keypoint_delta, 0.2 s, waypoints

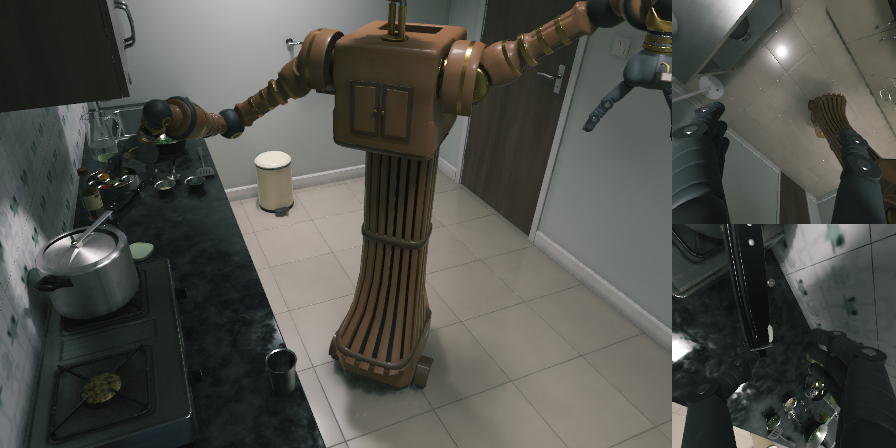R -608 652 1249, -54 84 0, -84 -53 12, 57, tips 0 -38 145, 23 37 146, 0 37 147, -23 37 146. L 565 356 870, 0 100 0, -91 0 41, 126, tips 0 76 145, 23 -74 147, 0 -74 147, -23 -74 147. Camera 983, 0 55 84, 100 1 0

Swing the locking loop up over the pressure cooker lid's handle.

R502500499496498500504503499t500499500i500500500m500500500r500500500 L500501499
